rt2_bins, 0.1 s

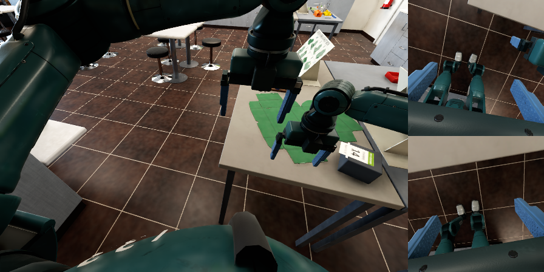R 464 -181 202, 1 1 -100, 0 -100 -1, 110. L 416 -23 380, 0 0 -100, 0 -100 0, 110. Base. Head 12 45. Camera 109 17 602, 69 15 -71, 21 -98 0

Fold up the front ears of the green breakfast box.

0 128 128 128 128 128 128 0 128 128 128 128 128 128 0 133 139 123 128 128
